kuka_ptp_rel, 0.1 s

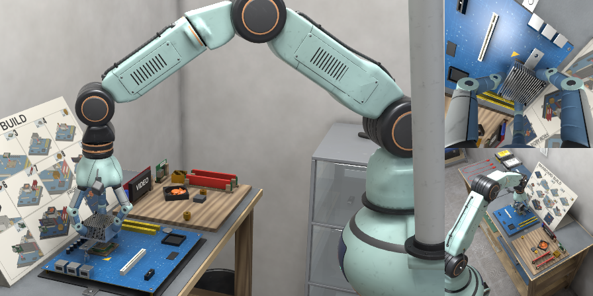R joints -24 41 77 -4 55 30, 540 245 79, 2 0 -100, 100 -6 2, 58, tips 0 -32 145, 35 20 146, -34 19 146. Torso joints 283. Base. Camera 3 1193 605, 27 -91 -32, -96 -28 0

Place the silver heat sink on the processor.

PTP_REL {A1 0.01, A2 0.11, A3 -0.24, A4 0.01, A5 0.12, A6 -0.02}
GRIP(43.6)
SET_thumb({thumb_x 0.0, thumb_y -1.5, thumb_z 0.9})
SET_index({index_x -1.2, index_y 1.3, index_z 0.0})
SET_middle({middle_x 1.0, middle_y 1.3, middle_z 1.0})
